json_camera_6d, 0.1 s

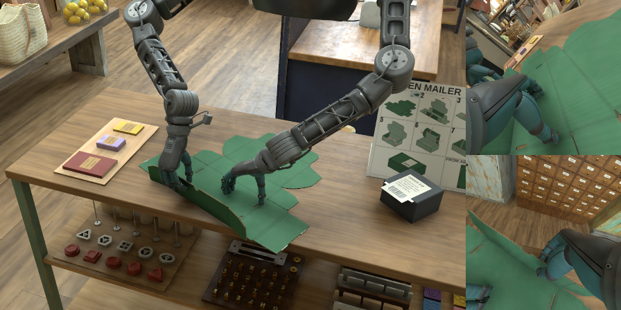R -132 76 1423, 28 75 60, -57 63 -52, 14, tips 15 33 125, 21 61 126, 4 62 125, -12 63 122. L 36 111 1461, -8 86 50, 83 33 -44, 86, tips 15 6 124, 22 -96 125, 4 -95 125, -12 -96 122. Base. Camera 1776, 1 -82 -57
{"right": {"position": [-0.132, 0.076, 1.423], "rotation": [0.773, 0.202, -0.602, -0.572, 0.633, -0.522], "gripper": 0.014, "thumb": [0.015, 0.033, 0.125], "index": [0.021, 0.061, 0.126], "middle": [0.004, 0.062, 0.125], "ring": [-0.012, 0.063, 0.122]}, "left": {"position": [0.036, 0.111, 1.461], "rotation": [0.548, -0.385, 0.743, 0.833, 0.331, -0.443], "gripper": 0.086, "thumb": [0.015, 0.006, 0.124], "index": [0.022, -0.096, 0.125], "middle": [0.004, -0.095, 0.125], "ring": [-0.012, -0.096, 0.122]}, "base": [0.000, 0.000, 0.000]}

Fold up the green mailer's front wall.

{"right": {"position": [-0.135, 0.073, 1.428], "rotation": [0.766, 0.193, -0.613, -0.611, 0.514, -0.603], "gripper": 0.005, "thumb": [0.015, 0.038, 0.125], "index": [0.021, 0.055, 0.126], "middle": [0.004, 0.057, 0.125], "ring": [-0.012, 0.057, 0.122]}, "left": {"position": [0.038, 0.119, 1.469], "rotation": [0.547, -0.385, 0.743, 0.834, 0.325, -0.446], "gripper": 0.082, "thumb": [0.015, 0.001, 0.124], "index": [0.021, -0.095, 0.125], "middle": [0.004, -0.095, 0.125], "ring": [-0.013, -0.097, 0.122]}, "base": [0.000, 0.000, 0.000]}
